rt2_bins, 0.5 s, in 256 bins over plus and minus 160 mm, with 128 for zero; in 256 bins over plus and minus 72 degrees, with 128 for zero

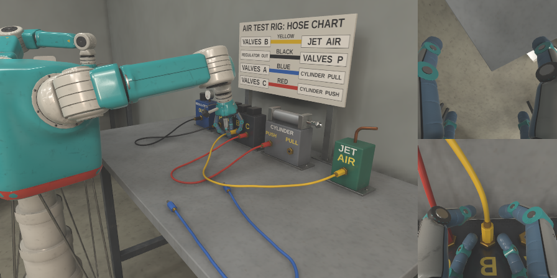R 620 -224 56, 22 -5 -97, 85 50 17, 42, tips 0 -27 123, 27 0 123, 0 28 123, -28 0 123. L 370 326 171, 0 0 -100, 0 -100 0, 126, tips 0 73 123, 73 0 123, 0 -73 123, -73 0 123. Base. Camera -237 -903 385, 70 64 -31, 67 -74 -1

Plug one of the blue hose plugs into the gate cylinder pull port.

0 114 129 150 128 128 130 173 128 128 128 128 128 128 128 128 128 128 128 128 128 128 128 128 128 128 0 128 128 128 128 128 128 128 128 128 128 128 128 128 128 128
